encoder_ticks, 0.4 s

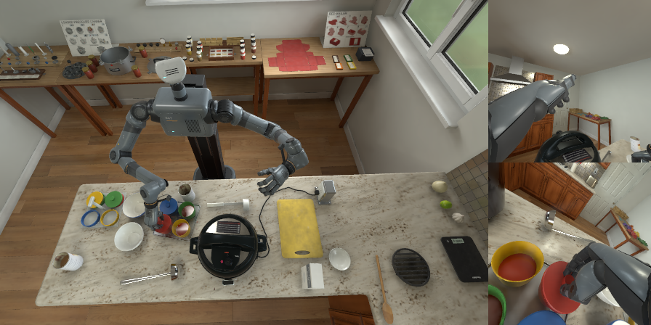R joints 36 40 -48 109 22 -84 71, 592 -107 98, -4 7 -100, 98 -18 -5, 16, tips 17 28 123, 25 60 124, 6 62 125, -13 54 121. L joints -2 59 42 105 130 -61 -6, 506 400 441, 31 -86 -41, -75 5 -66, 0, tips 67 -95 80, 27 -81 105, 6 -85 111, -16 -79 106. Torso joints 782. Base. Camera 899 373 1272, -51 -4 -86, -4 100 -1
2457,2499,1497,3286,2302,1097,2861,16,17,28,123,25,60,124,6,62,125,-13,54,121,2027,2719,2521,3237,3523,1349,1981,0,67,-95,80,27,-81,105,6,-85,111,-16,-79,106,782,0,0,2048

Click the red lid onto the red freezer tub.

2462,2501,1456,3279,2250,1103,2882,1,18,48,117,24,50,121,6,54,122,-14,55,121,2028,2719,2520,3237,3523,1350,1981,0,67,-95,80,27,-81,104,6,-85,110,-16,-78,106,782,0,0,2048
